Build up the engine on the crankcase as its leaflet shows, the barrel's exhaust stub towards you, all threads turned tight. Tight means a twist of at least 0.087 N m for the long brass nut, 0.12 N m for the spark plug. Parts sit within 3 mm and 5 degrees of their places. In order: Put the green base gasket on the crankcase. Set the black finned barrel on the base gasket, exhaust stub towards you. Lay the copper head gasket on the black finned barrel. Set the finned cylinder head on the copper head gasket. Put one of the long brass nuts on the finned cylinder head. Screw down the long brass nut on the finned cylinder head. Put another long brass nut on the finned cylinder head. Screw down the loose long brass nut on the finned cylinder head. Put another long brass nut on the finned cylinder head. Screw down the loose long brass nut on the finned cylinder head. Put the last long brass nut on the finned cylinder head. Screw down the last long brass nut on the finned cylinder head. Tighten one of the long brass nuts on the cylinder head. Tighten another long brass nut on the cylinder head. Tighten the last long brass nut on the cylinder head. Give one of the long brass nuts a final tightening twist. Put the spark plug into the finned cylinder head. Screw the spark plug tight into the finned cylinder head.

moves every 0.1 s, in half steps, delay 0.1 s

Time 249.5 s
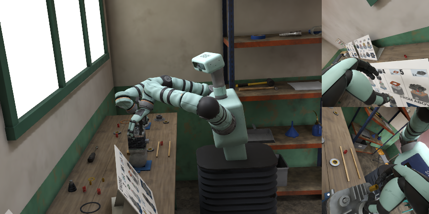C517 R463668724500600499581501558012t514522591i514558592m505536560e500615756 L466641622491600499554506584044t513490605i518433605m504432605e541608597

R504498506502392501500
R503496503502394501500
R504494502500394500500e508468543
R503496503500396500500
R503496503500396500500
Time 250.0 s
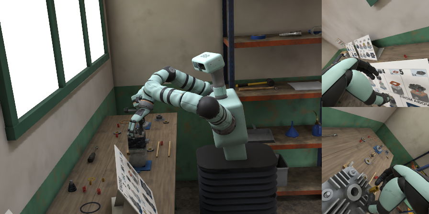C517 R464668725500600500491500600012t514522591i514557592m505536562e504604761 L466641623491600499554506584044t513490605i518433605m504432605e541608597

R503496503498396499500
R503498503498396499500
R501498503498394499500t500503500i500497500
R500496504498396499500t501505500i501495500
R500498504498396499500
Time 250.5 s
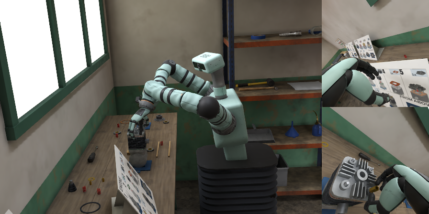C517 R464668725500600501410500544012t514522591i514556592m505536562e506599782 L466641623491600499554506584044t513490605i518433605m504432605e541608597

R501498503498394499500i501495500
R500498504498404499500i500495500
R498498504497442501500t500501499
R499500502498482499500t500502500i499500500
Rt500502500i500501500
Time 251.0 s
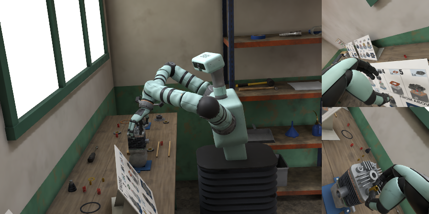C517 R463668725499600501408499460004t515527591i515550592m505536562e507607804 L465641623491600499554506584044t513490605i518433605m504432605e541608597

R504500502498508499500t500499500i500499500
R503500503498546499500t500502498i501495498
R503498503500588500500t501506496i502490495m500500498
R502498501500606500500t501511494i502488493m500500497
R504496500500610500500
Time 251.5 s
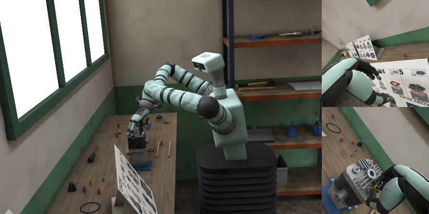C517 R463668725501600500400501492001t515529590i515549592m505536562e507604797 L465641623491600498554506584044t513490605i518433605m504432605e541608597

R504496500502612501500i501489494m500500497
R504496500502612501500t501510496m500500497
R503496499502610501500t502509496
R503498499502610501500t503508496i496492495m500500497
R502498501502610501500t504506497i495494496e490532426
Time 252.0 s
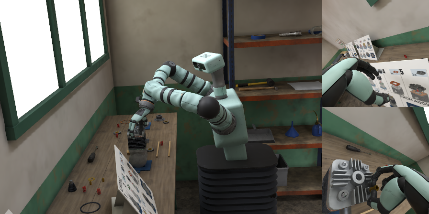C517 R464668725501600499444501583000t513530590i522545591m505536557e505600771 L466641623491600499554506584044t513490605i518433605m504432605e541608597

R504498502502608501500t503503498i495497497m500500498
R507498505501608503500t500501499i495499499m500500498
R512496503499608502500t499501500i498498499m500501499
R513494499499608502500t499499502i499499501m500501500
R513496495499608502500i499500501m500500502
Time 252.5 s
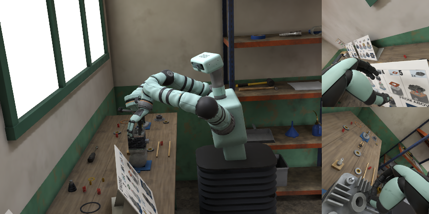C517 R462669725500600500544500590000t516532588i516544590m505537554e503610756 L465641623492600498554506584044t513490605i518433605m504432605e541608597

R509496493500608500500i500500501m500500503
R508498491500608500500i499503500m500500503e469550548
R508500491500608500500t499499501i499505501m500499504e466552584
R506500492500608500500m500498504
R502498490500608500500i499505502
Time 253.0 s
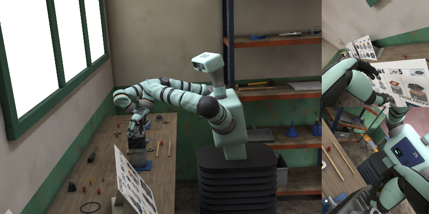C517 R463669726500600500600500507000t515531590i516545590m505537557e495622767 L466641624491600498554506584044t513490605i518433605m504432605e541608597

R503496488498602499500i499505502m500500502
R501496487498564499500i498505503
R498496488498522499500m500501501
Ri498505503m500501501
Ri499501501m500501501
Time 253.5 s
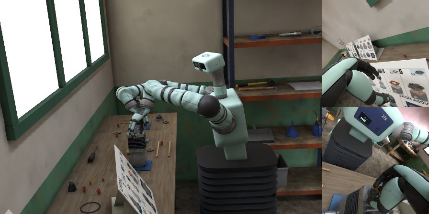C517 R464668725500600500581500442000t514530591i515550592m505536561e493630787 L466641623491600498554506584044t513490605i518433605m504432605e541608597

Rt500498499i499502500m500501501
R507494505500496500500t500492500i500506499
R507494505500490500500t500490500i500505498m500500501
R504494502499488502500t500493500
R502496501499488502500t500498499
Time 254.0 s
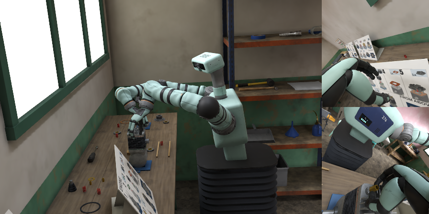C517 R463668724501600500583499444010t514524591i515556592m505537562e493629786 L466641623491600498554506584044t513490605i518433605m504432605e541608597

R502498501500488500500
R502498501500482500500t500501500
R503496503502448501500
R507498503502412501500
R507496499500396500500
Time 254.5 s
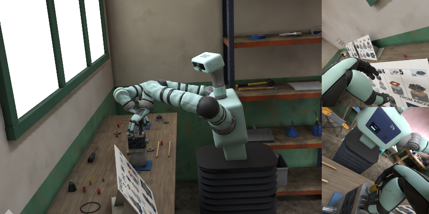C517 R463668725500600500594500467013t514522591i515557591m505537563e493627778 L465641623491600498554506584044t513490605i518433605m504432605e541608597

R507494499500392500500
R506494501501392503500
R507496505501392503500
R505498509502392501500
R503498508502392501500
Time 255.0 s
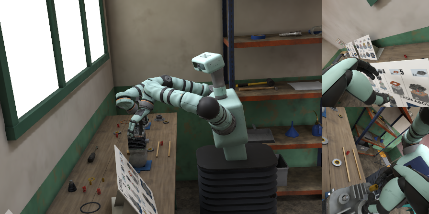C517 R463668724500600499578501562012t514522591i515557591m505537563e500615756 L466641622491600499554506584044t513490605i518433605m504432605e541608597

R505496504502394501500
R506496502500394500500
R504496502500394500500e508468547
R503496503500396500500
R502496505500396500500
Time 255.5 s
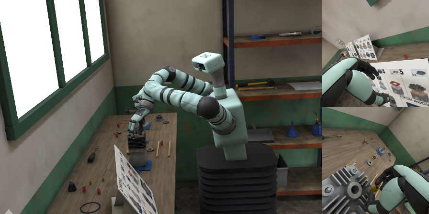C517 R464668725501600500486500599012t514522591i515557591m505537563e505604762 L466641623491600499554506584044t513490605i518433605m504432605e541608597

R503496503500394500500t500503500i500497500
R501496503498394499500t500505500i500495500e499498589
R501498503498396499500
R500498504498396499500i500495500
R500498504498402499500i500495500
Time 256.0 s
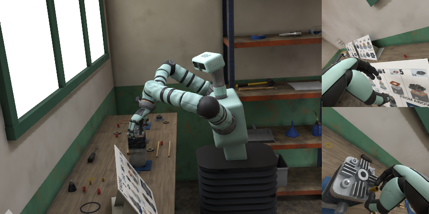C517 R464668725500600501408500539007t514525591i515553592m505537563e506600784 L466641623491600499554506584044t513490605i518433605m504432605e541608597

R500498504497442501500t500501500
R501500503498482499500t500502500
Rt500503500i500501500
R502500501498508499500t500499500i500499500
R502498501498544499500t501501498i501496498m500500499
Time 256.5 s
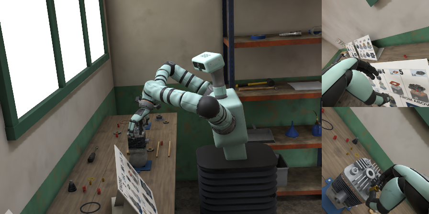C517 R463668725500600501400500492003t514528591i515550592m505537563e506604797 L465641623491600499554506584044t513490605i518433605m504432605e541608597

R503498503500582500500t501505496i502492496m500500497
R504498502502598501500t501511494i502488493
R504496500502602501500m500500497
R504496500501602503500m500500497
R503496499501602503500t502510496i497491495
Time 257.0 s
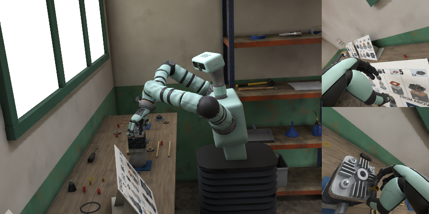C517 R464669725501600500419501559000t514529589i521546591m505537560e505600779 L466641623491600499554506584044t513490605i518433605m504432605e541608597

R502498501500602500500t503509496m500500497
R504498502500602500500t504508497i496493496
R506498502500600500500t502505498i496497498m500500497
R507498505500600500500t501503499i495499499e486544457
R509498504500600500500t500502500m500500498
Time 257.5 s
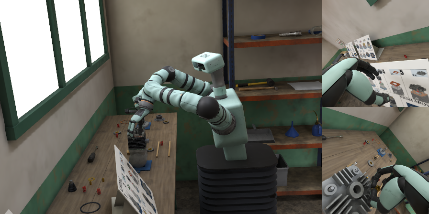C517 R463669724500600500504500600000t515532589i520544591m505537556e504605759 L465642622492600499554506584044t513490605i518433605m504432605e541608597

R513496501499600502500i498499500m500501499
R512496497501600503500t500500501m500501501
R511496494502600501500i500500501m500500502
R509498493500598500500m500500504
R508498491500600500500i500503500e472534555
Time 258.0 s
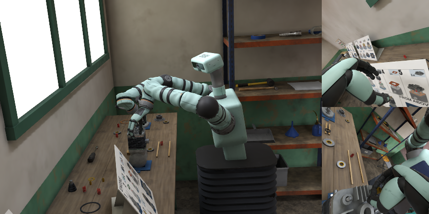C517 R463669726500600500585500553000t515532590i516544591m506537555e499616756 L465641624491600498554506584044t513490605i518433605m504432605e541608597

R506500492500600500500m500500503e477530575
R506500492500600500500t500499500i499503500m500500503e480532594
R504498491500600500500i499504502m500500504e487536606
R502496490498594499500m500500504e495532598
R498496488498558499500i498505503e500524556
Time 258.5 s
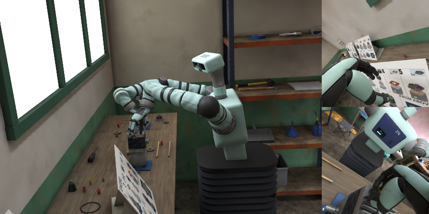C517 R463669726500600501592500461000t515532590i516545590m506537560e494625780 L466641624491600498554506584044t513490605i518433605m504432605e541608597

R498496488498520499500i498505503e501510518
R497498486499504502500t500499501i498505503
Ri498506503
hold
Ri498507503
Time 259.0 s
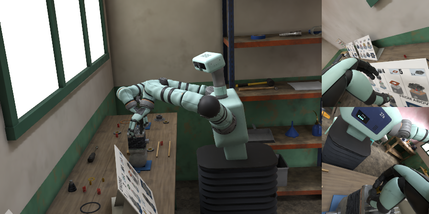C517 R464669726500600500579500438000t515531590i516545590m506537562e494627788 L466641624491600498554506584044t513490605i518433605m504432605e541608597

R496496485500496500500t500495500i497513503
R493496480500492500500t499491500i495519502
R492494477501490503500t499492501i495520502
R496496483502488501500t500495500i498510500
R503494497500488500500t500498500i500497499
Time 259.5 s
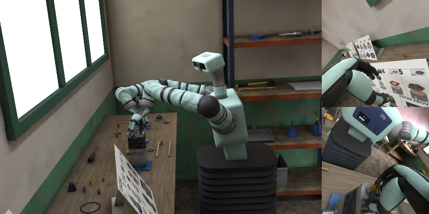C517 R462668723500600500582499442013t514524591i513562593m506537563e493627784 L465641623492600498553506584044t513490605i518433605m504432605e541608597

R507494505499488502500i501493499
R507496509499468502500i501493499
R506498507502430501500
R504498502502404501500
R506496496500396500500
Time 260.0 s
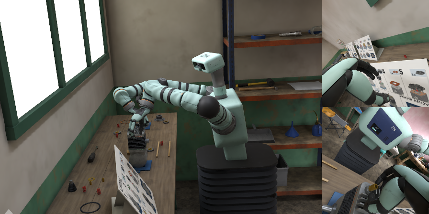C517 R463668724500600500596500471013t514522591i514558592m506537563e494624774 L466641623491600498554506584044t513490605i518433605m504432605e541608597

R508496497500396500500
R507496503501394503500
R508496508502394501500
R507498509502394501500
R505498509502396501500
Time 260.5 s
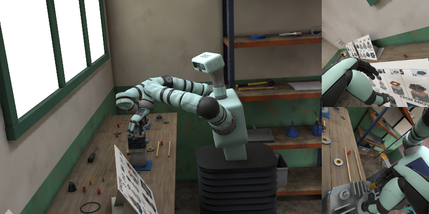C517 R463668723500600499576500565013t514522591i514557592m506537563e501615753 L466641623491600499554506584044t513490605i518433605m504432605e541608597

R504496506502396501500
R503496503500396500500
R503496503500398500500
R505496504500398500500e504472561
R504496506500398500500
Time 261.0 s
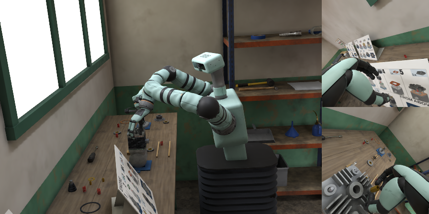C517 R463668724500600501485500599013t514522591i514557592m506537563e505603760 L466641623492600499554506584044t513490605i518433605m504432605e541608597

R502498505498398499500
R503498503498398499500
R501498503498398499500
R500496504498398499500
R500496504498398499500t500504500i500495500
